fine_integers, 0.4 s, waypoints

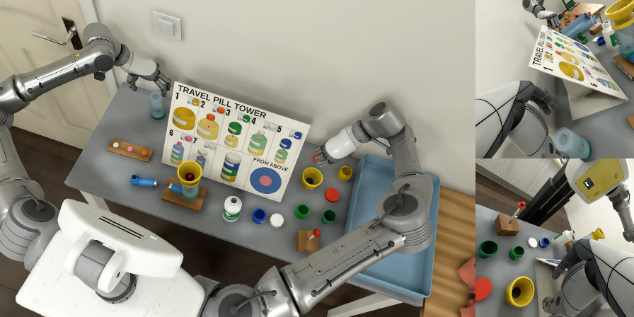R 638 -329 1009, 17 16 -97, -80 60 -4, 21, tips 14 25 134, 16 76 136, 7 47 80, -11 43 71. L 637 266 1018, 6 -1 -100, -34 94 -3, 76, tips 11 -5 134, 26 -97 135, 6 -98 135, -11 -43 71. Camera -1 -180 2070, 45 8 -89, 36 -93 9
63823,-32903,100945,-13084,26035,1063,2075,1430,2472,13433,1629,7622,13555,663,4711,8031,-1082,4338,7149,63743,26585,101771,-5397,30369,-314,7646,1104,-463,13412,2592,-9700,13538,632,-9758,13520,-1076,-4317,7112

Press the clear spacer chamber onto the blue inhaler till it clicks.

70607,-32956,93564,-5886,28218,605,2102,1464,2493,13460,1601,7650,13556,655,4707,8067,-1084,4385,7148,66514,26270,99602,-8075,30311,48,7656,1068,-466,13409,2592,-9717,13538,629,-9754,13517,-1080,-4387,7066
